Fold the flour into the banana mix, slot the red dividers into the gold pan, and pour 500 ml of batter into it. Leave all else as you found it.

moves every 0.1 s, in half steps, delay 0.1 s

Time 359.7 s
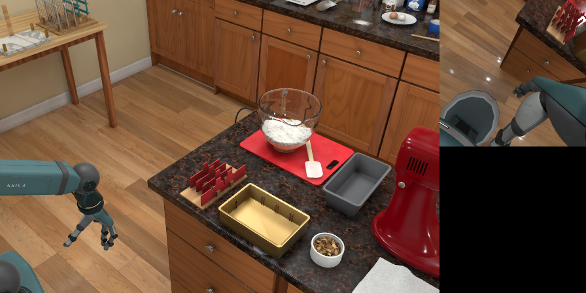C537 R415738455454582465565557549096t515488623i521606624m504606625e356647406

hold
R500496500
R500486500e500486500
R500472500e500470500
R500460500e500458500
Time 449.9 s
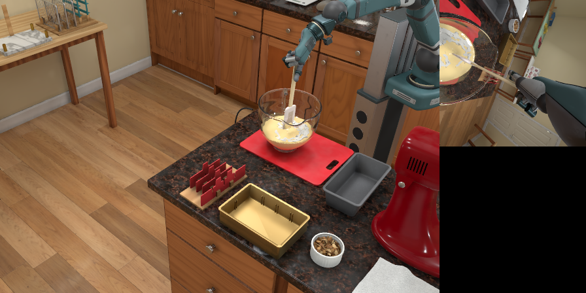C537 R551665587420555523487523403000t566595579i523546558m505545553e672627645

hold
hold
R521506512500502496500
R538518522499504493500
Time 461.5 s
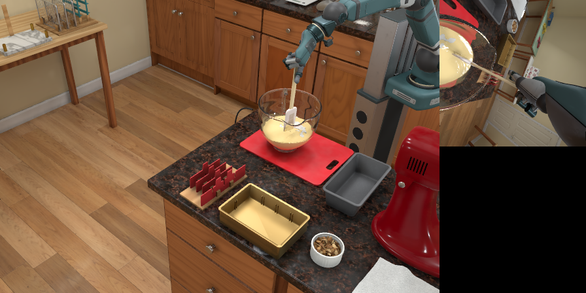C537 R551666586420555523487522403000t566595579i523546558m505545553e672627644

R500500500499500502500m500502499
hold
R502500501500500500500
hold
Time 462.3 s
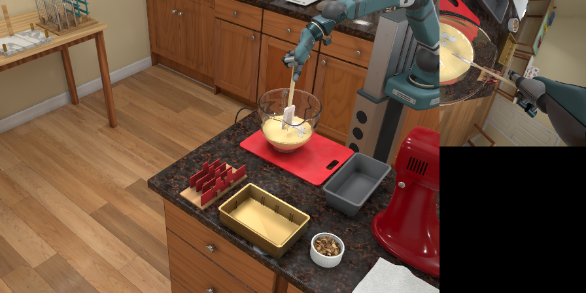C537 R551666586420555523487522403000t566595579i522546558m505545553e672627645

R515554486
R502580497
R480574516503498506500
R460544530510496515500
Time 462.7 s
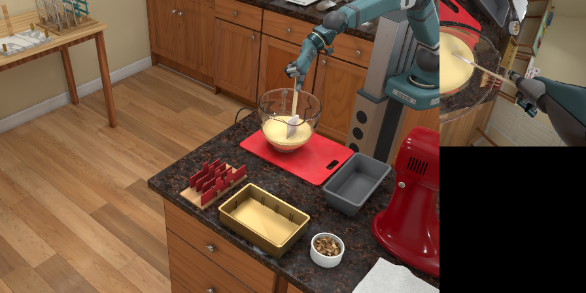C537 R553678585421557523487521403000t566595579i522546558m505545553e671628644

R447498541515494518500
R443458544515494518500i500501499m500501499
R466430532509498512500
R498420515503500504500m500501500
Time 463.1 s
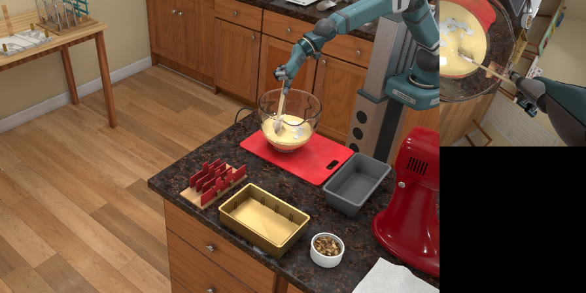C537 R543677592415547525488528405000t566595579i522546558m505545553e668630645

R543442501496504491500i501501497m500502499
R573482493490506481500
R578520491490506481500i500501499m500501500
R564546492493506484500i500501499m500501499
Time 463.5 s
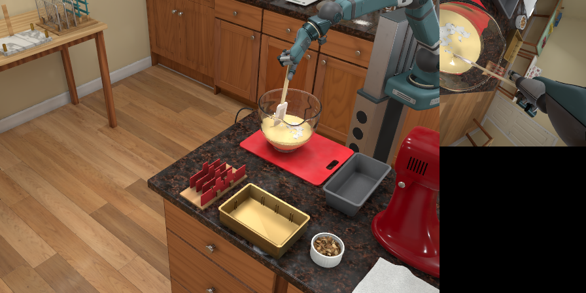C537 R550667593418551525487526404000t566595579i523545558m505545553e673626647

R531566502
R497570510503500499500
R462542527510496510500i500502496m500503499
R442498541515494518500
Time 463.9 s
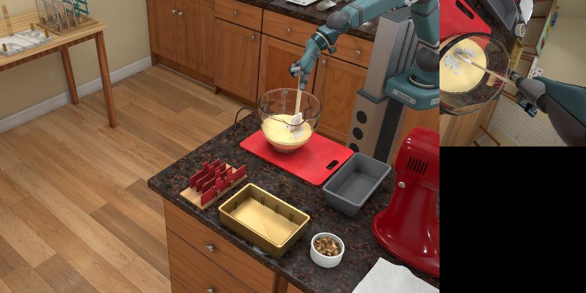C537 R557679593421556525487524404000t566595579i523545559m505544553e677623648

R452448537512496516500
R473424519507498508500i500501499m500501499
R494432478497500501500m500501500
R506464444488502493500
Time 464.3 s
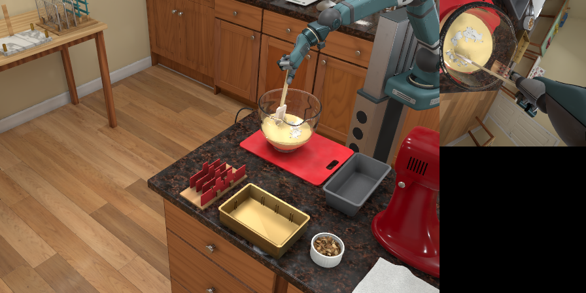C537 R548671599416547527487531406000t566595579i522545558m505545553e673625649

R513496420484504488500m500501499
R514520418484504488500
R509552443488502493500
R498576476496500500500i501502497m500503499
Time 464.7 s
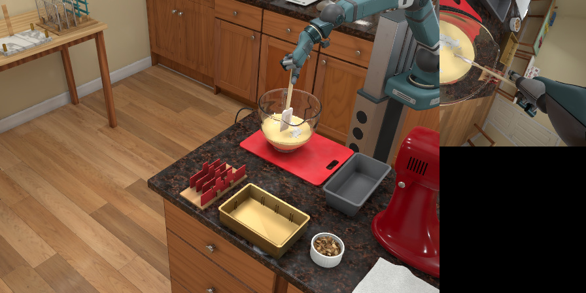C537 R550670583420556522487520403000t566595579i522546559m505544553e670629643

R475562511504498509500
R454528534512496516500m500502499
R449478538514496517500i500501499m500501500
R459442532513496514500m500501499
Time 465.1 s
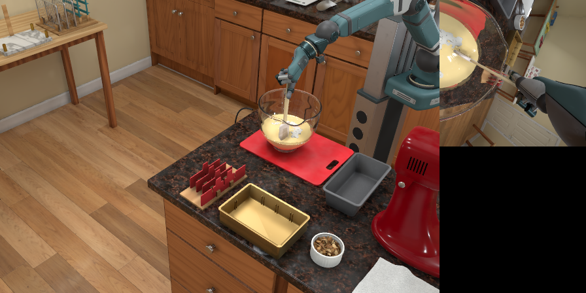C537 R545680585417551523487523403000t566595579i523546558m505545554e667631643

R492428518505498507500
R527438501497502496500i500501497m500502498
R561466486490506485500
R580502481487508479500i500501500m500501500
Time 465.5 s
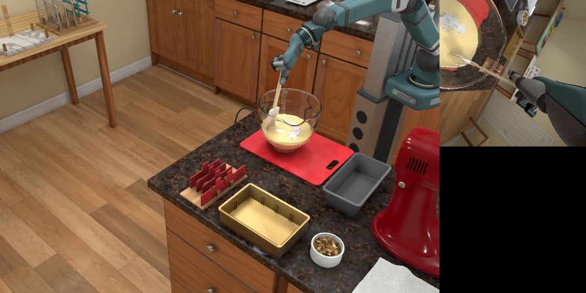C537 R543667589415547523488526404000t566595579i523546559m505545554e667630644

R564542483489506482500i500501499m500501500
R534566489494504490500
R490560485498500499500
R458536481502498505500
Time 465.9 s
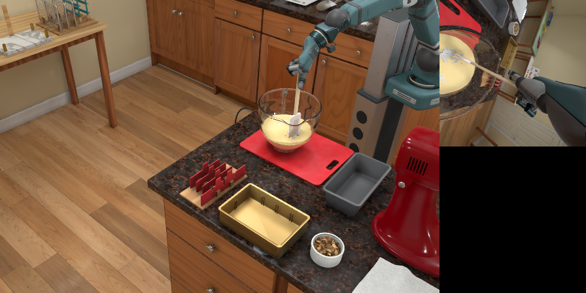C537 R555674585422558523487520403000t566595579i522546559m505545554e674626645

R440512505508496514500i501501496m500502498
R442498538514494519500i500501500m500501500
R482492565515496513500i500501499
R530496569511500501500i500501498m500501499
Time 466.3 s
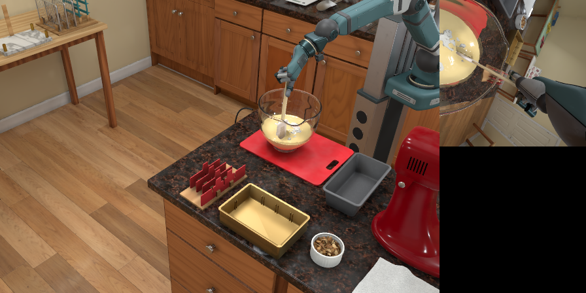C537 R544678587417550523488524404000t566595579i523545558m505545553e667631643

R564500534499504490500i500501499m500501500
R569506491490506481500
R542502455487506481500i500501499m500501499
R511488440488504489500
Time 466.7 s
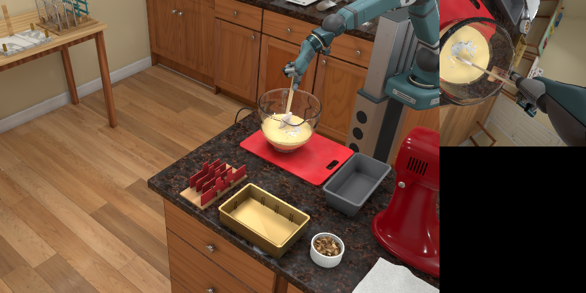C537 R555678594419554525487525404000t566595580i522546559m505545554e675624648

R496456459i501502496m500503498
R494430485497500501500
R486434508502498505500
R476460519505498507500
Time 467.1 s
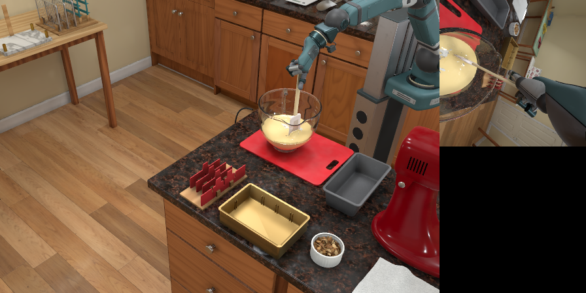C537 R555671586422558523487521403000t566595580i523546558m505545554e674625645

R479486513506498506500
hold
R501498503
Rm500502499
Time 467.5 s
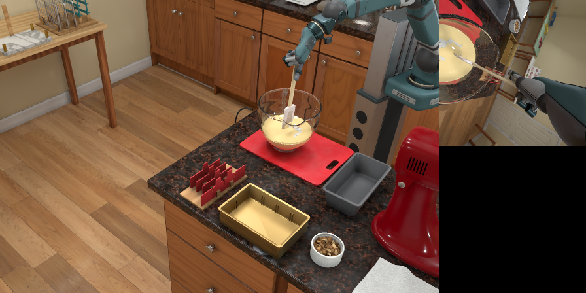C537 R552665588420555524487523404000t566595579i523545558m505545553e673626646

hold
hold
R501500498
R494500503501500503500
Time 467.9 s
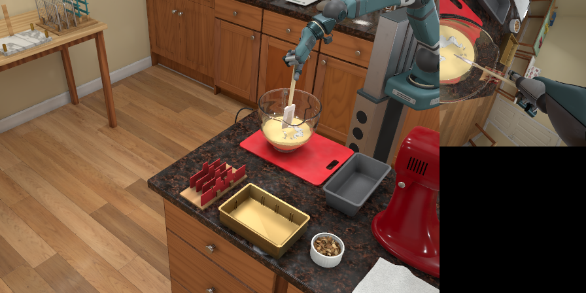C537 R552665589420555524487523404000t566595579i523545558m505545554e673626646

R478502515505498507500i500501498m500501499
R467512525508496511500i500501500m500500501
R466538527509496512500
R479562518
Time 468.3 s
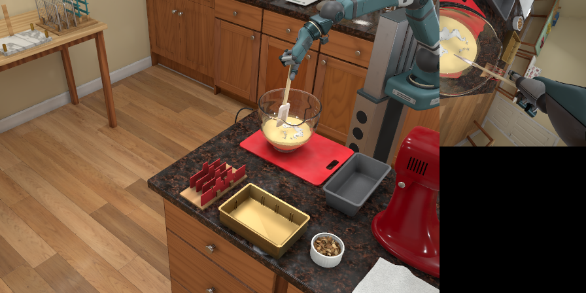C537 R548666591417550525487526404000t566595579i523545558m505545554e671627646

R499578502500500500500i500501497m500502498
R524572481493502492500
R552542460486504483500i500501500m500501499
R566500452484506480500i500501500m500501501
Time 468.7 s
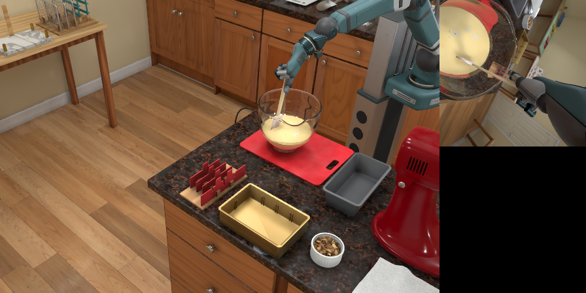C537 R547681592417550525487526404000t566595580i523545558m505545554e670628646

R555452460486506483500
R530426480i500501500
R499428513502500501500
R476448542511496509500i500501499
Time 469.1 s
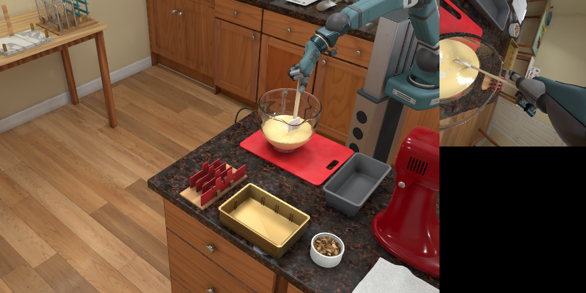C537 R557674585423560523486519403000t565595580i523545560m505545555e675625645

R461474565517496514500
R461508565516496516500m500501499
R476550542510498510500
R500574512503500502500i500501497m500501497
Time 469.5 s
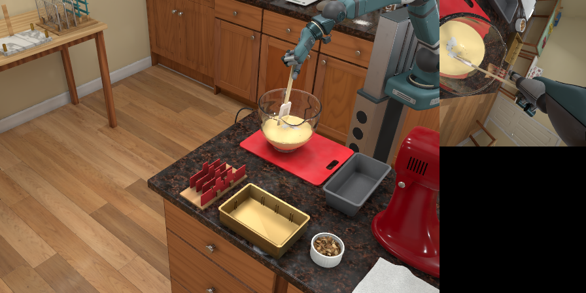C537 R551668596418550526487528405000t565595580i522545560m505545555e674624648

R529566482493502492500i501502495m500502497
R549534466488504484500
R554486461486506483500i500501500m500501500
R537450466489504487500i500501499m500501500
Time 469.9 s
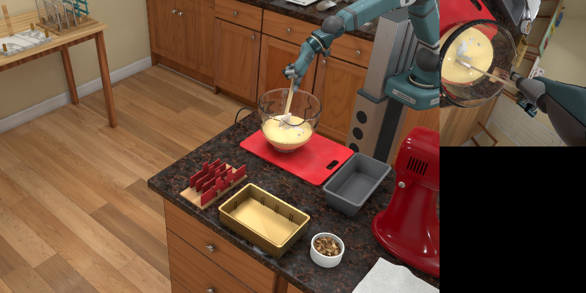C537 R555680594420554526487526404000t565595580i523545558m505545553e675624648

R503432479496500495500
R463436488503498506500i500501499
R426458493506494517500i500501498
R413492492507494520500
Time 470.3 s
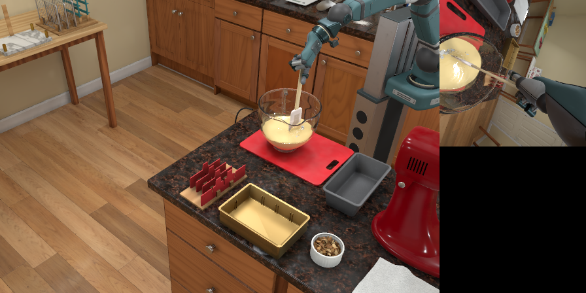C537 R554667590421556524487523404000t565595580i523545559m505545554e673626646

R430530493506494517500i500503496m500503498
R464558491
R502570485497500501500
R531558474491502492500
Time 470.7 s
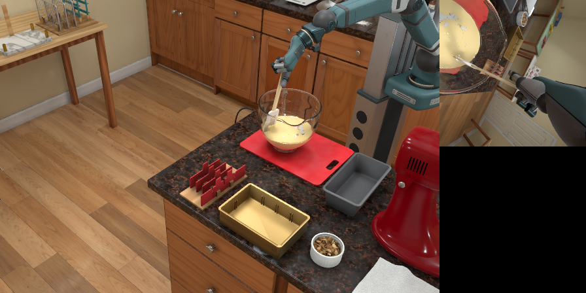C537 R542674588415548524488526404000t565595579i522545558m505545553e666632643

R552524460486504485500i501501499m500501499
R552482460486506483500
R533438477
R509424509500500500500i500503497m500503499
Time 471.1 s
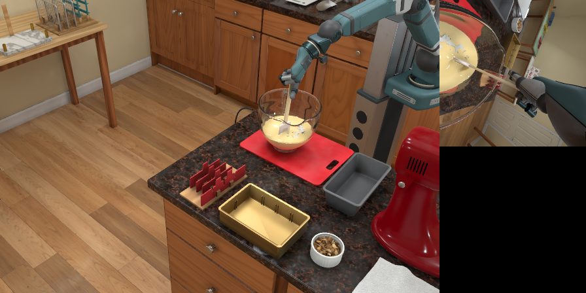C537 R550678581420557522487519403000t566595579i523545558m505545553e669630642

R484444548511498509500
R471476571517496514500
R472512569515496513500
R484544548511498509500
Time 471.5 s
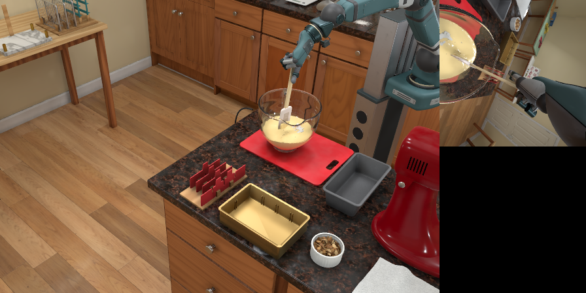C537 R549667589418552524488524404000t566595579i523546558m505545553e671627645

R498570520503500502500
R518574492497502494500
R547550465488504484500
R563508453484506480500
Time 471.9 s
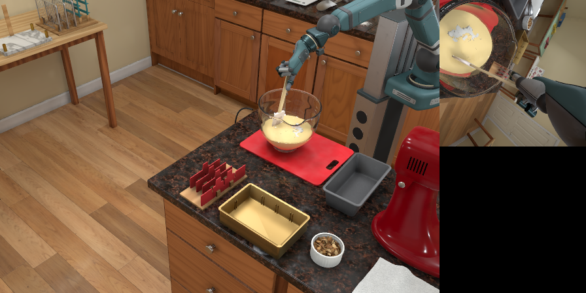C537 R548679594417549525487528405000t566595579i522546558m505545553e671627647

R555458460486506483500
R526428478
R485428498501500503500
R451448514508496511500
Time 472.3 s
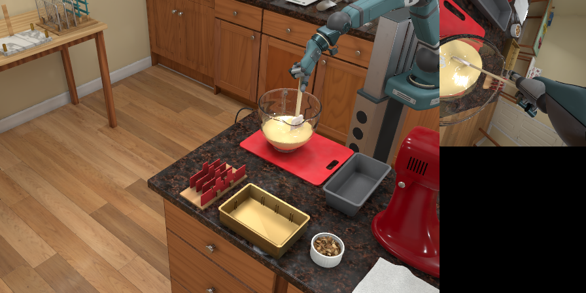C537 R558674587423559523487521403000t566595580i522546558m505545553e676624646

R429476524513494519500
R432510524513494519500
R457554515508496514500
R491578500500498504500
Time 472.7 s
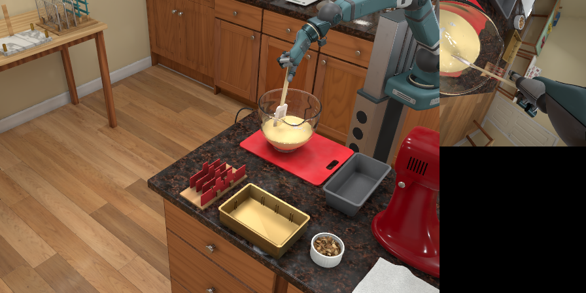C537 R545668591417549525487526404000t566595579i522546558m505545553e670628645

R528572479492502493500
R551540462488504484500
R560496454486506481500
R551456462486506483500
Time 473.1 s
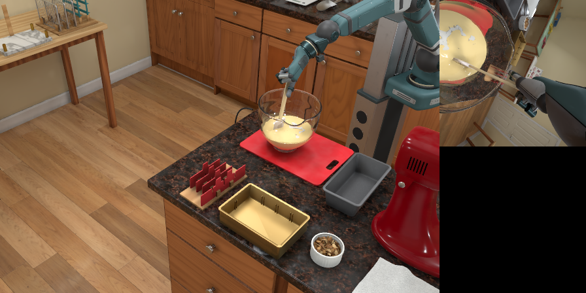C537 R549681588418552523488524404000t566595580i522546558m505545553e670629644

R526426482
R500422504500500500500
R482444520506498506500
R477472524508498507500
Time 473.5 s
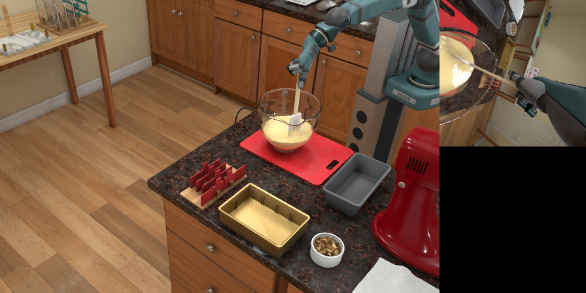C537 R555669584422559522487519403000t566595579i522546558m505545553e673626644

R484490516506498506500
hold
hold
hold
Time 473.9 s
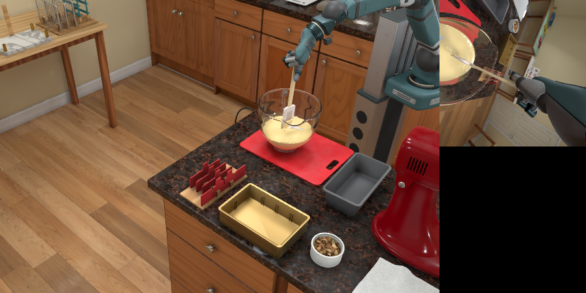C537 R551665587420555523487523403000t566595579i522546558m505545553e672627645

hold
hold
hold
hold
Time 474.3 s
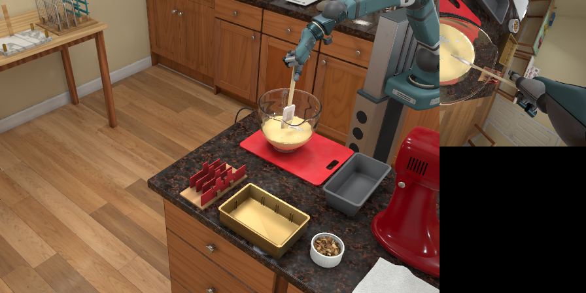C537 R551665587420555523487523403000t566595579i522546558m505545553e672627645

R500500525503502502500
R499506550508502502500
R499526564508502502500
R502548558508502502500
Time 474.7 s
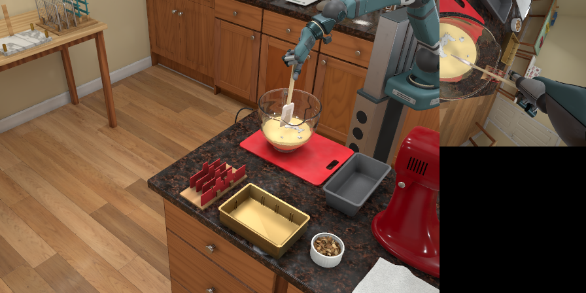C537 R551666594419553526486526404000t566595579i522546558m505545553e674624648

R509570528504502497500
R522572498496504491500
R542542471488506484500
R554498457485506482500
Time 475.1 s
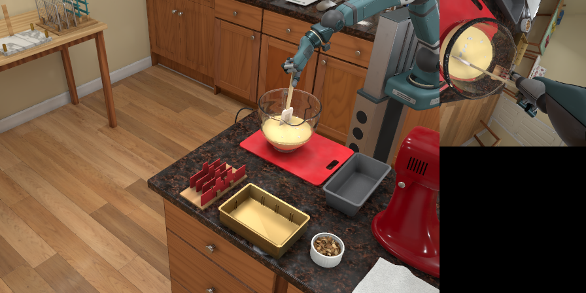C537 R554679599421554528485527405000t566595579i522546558m505545553e675624649

R541452468489504487500
R510426490497500496500
R465436513507496508500
R439468527512494516500
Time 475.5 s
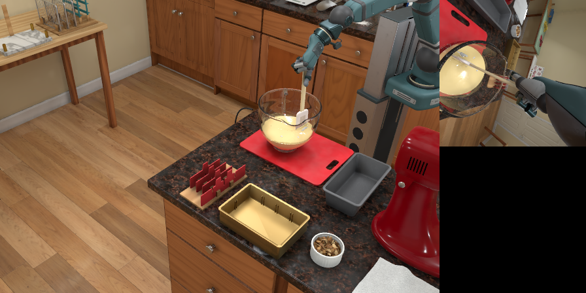C537 R561672593426562526484522404000t566595579i522546558m505545553e679622649

R441516527512494516500
R465552517508496511500
R498570499499500502500
R525564480492502493500
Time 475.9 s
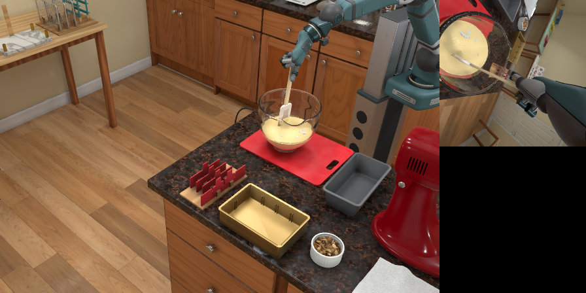C537 R550673598419552527486528405000t566595579i522546558m505545553e674625649

R549530461487504486500
R558488454485506482500
R540444470489504487500
R511422497497502496500
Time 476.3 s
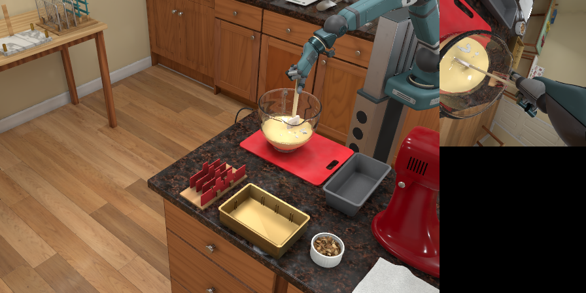C537 R558680592424560525485521404000t566595580i522546558m505545553e676624647

R476438530508496507500
R456470553516494516500
R460518551514494515500
R479554529
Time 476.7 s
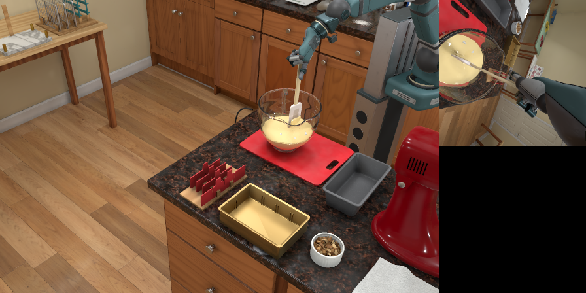C537 R555668596422556527485525404000t566595579i522546558m505545553e677623649

R506568501499502497500
R531558478492504489500
R547518465489504487500
R548476463487504486500
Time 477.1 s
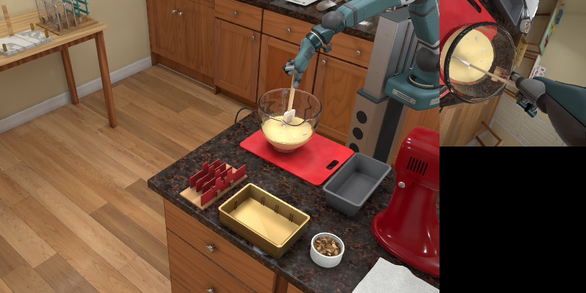C537 R555680598422556528485526405000t566595579i522546558m505545553e676623649

R523442476493502492500
R487428495499500502500
R447446512507496513500
R424482521513492519500
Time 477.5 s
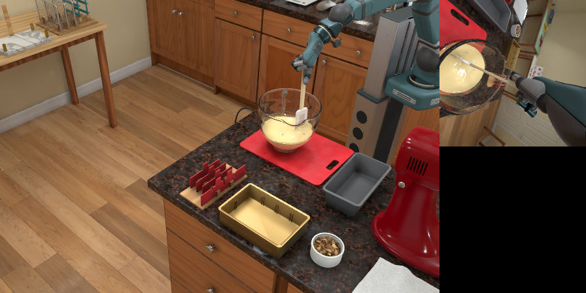C537 R558669594424560526484522404000t566595579i522546558m505545553e677623649

R437530518512494516500
R469566506
R509574489497500498500
R536560472490504490500
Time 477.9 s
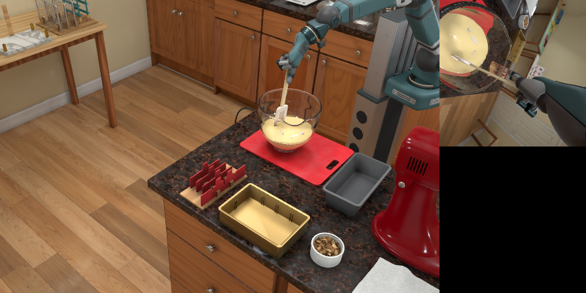C537 R547674596419552527486527405000t566595579i522546558m505545553e671627647

R556520458486506485500
R561480452485506482500
R540440470491504488500
R511420497499502497500
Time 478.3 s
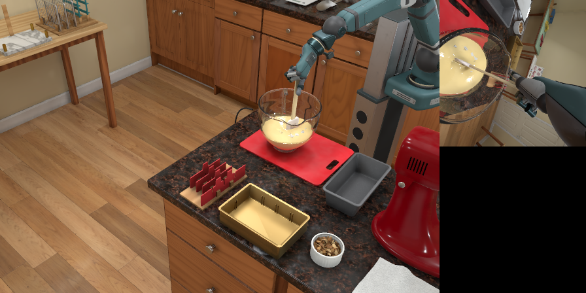C537 R557680589425561525485520403000t566595580i522546558m505545553e675625646

R478436536509498508500
R459470562516494516500
R461516556514494515500
R477550537511498509500
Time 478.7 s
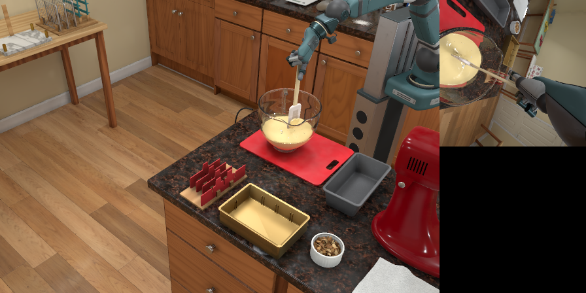C537 R554668595422557526485524404000t566595579i523546558m505545553e676624648

R502568508503500499500
R526564482493502492500
R546528464487506486500
R554484457485506482500
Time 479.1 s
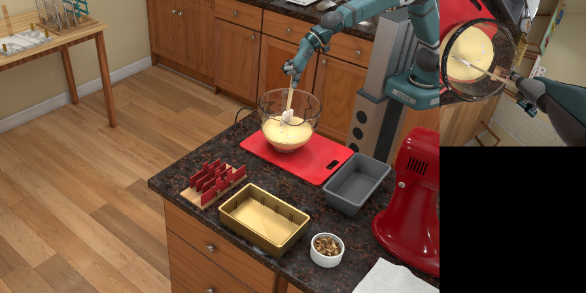C537 R555681597422557527485525404000t566595579i522546558m505545553e676624648

R534442468490504490500
R503422486497500498500
R474436497502498505500
R462464502505496507500
